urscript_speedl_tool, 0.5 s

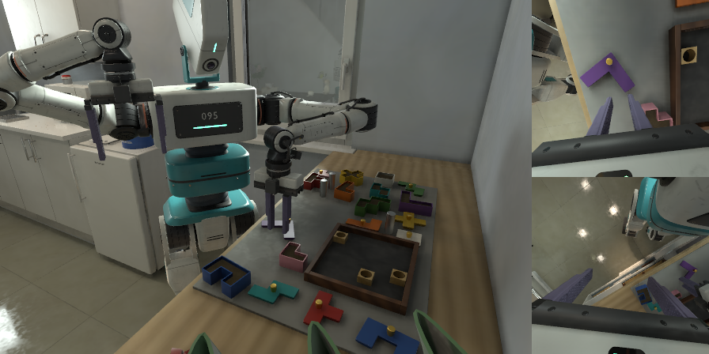R -323 232 735, 0 100 0, 94 0 35, 128. L 30 480 788, 0 100 0, 87 0 -50, 36. Base. Camera 537, 0 38 92, 100 1 0

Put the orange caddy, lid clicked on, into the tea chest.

speedl(in_tool([0.000, 0.000, 0.000, 0.00, 0.00, 0.00]), a=5) # right
rq_move(0) # right
speedl(in_tool([0.036, -0.003, -0.010, 0.00, 0.00, -0.03]), a=5) # left
rq_move(184) # left
set_base([0.000, 0.000, 0.000])
